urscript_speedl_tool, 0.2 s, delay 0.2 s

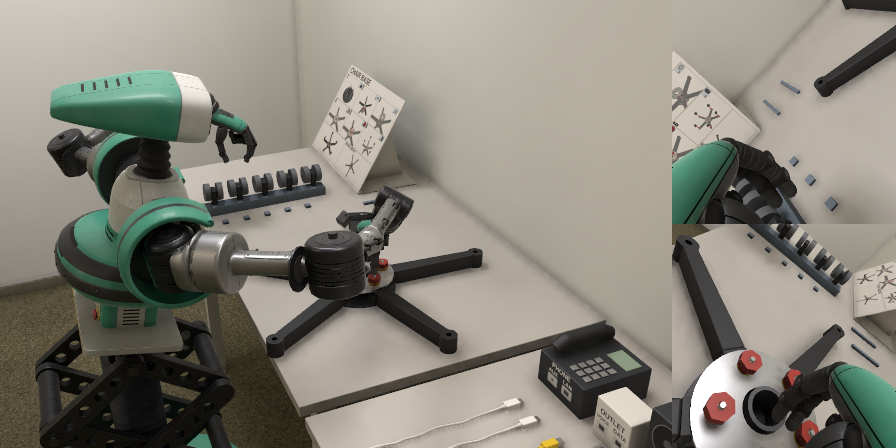R 49 861 1461, 0 100 1, -32 -1 95, 39, tips 15 20 124, 24 74 125, 6 74 125, -10 40 66, -22 39 60. L -289 771 1882, 0 100 1, -99 1 -12, 38, tips 15 -20 124, 24 -74 126, 6 -73 126, -10 -40 66, -22 -39 60. Base. Camera 954, -1 46 89, 100 3 0

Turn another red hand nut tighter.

speedl(in_tool([-0.009, -0.006, 0.015, 0.00, 0.00, 0.02]), a=5) # right
rq_move(153) # right
set_thumb([0.000, 0.000, 0.000]) # right
set_index([0.000, 0.000, 0.000]) # right
set_middle([0.000, 0.000, 0.000]) # right
set_ring([0.000, 0.000, 0.000]) # right
set_little([0.000, 0.000, 0.000]) # right
speedl(in_tool([0.000, 0.000, 0.000, 0.00, 0.00, 0.00]), a=5) # left
rq_move(154) # left
set_thumb([0.000, 0.000, 0.000]) # left
set_index([0.000, 0.000, 0.000]) # left
set_middle([0.000, 0.000, 0.000]) # left
set_ring([0.000, 0.000, 0.000]) # left
set_little([0.000, 0.000, 0.000]) # left
set_base([0.000, 0.000, 0.00])
